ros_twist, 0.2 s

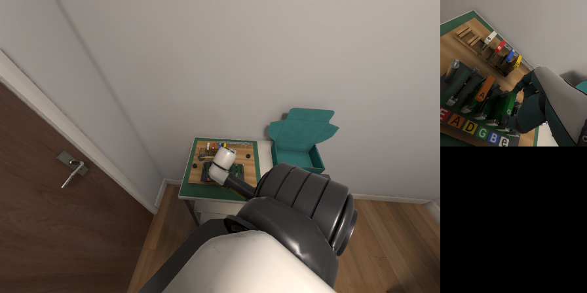R 318 -403 100, -6 -6 -100, 62 -78 1, 28, tips 13 16 124, 14 73 125, 6 45 63, -10 42 56, -22 42 51. Base. Head -47 49. Camera 37 -57 754, 44 -48 -76, -74 -68 0

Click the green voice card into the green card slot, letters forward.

twist: {linear: {x: 0.006, y: -0.006, z: 0.061}, angular: {x: 0.00, y: 0.00, z: 0.00}}
gripper: {position: 0.014}
thumb: {thumb_x: -0.010, thumb_y: -0.080, thumb_z: 0.009}
index: {index_x: -0.008, index_y: 0.062, index_z: 0.008}
middle: {middle_x: 0.000, middle_y: 0.000, middle_z: 0.000}
ring: {ring_x: 0.000, ring_y: 0.000, ring_z: 0.000}
little: {little_x: 0.000, little_y: 0.000, little_z: 0.000}
cmd_vel: {linear: {x: 0.000, y: 0.000}, angular: {z: 0.00}}
head: {pan: 0.00, tilt: 0.00}
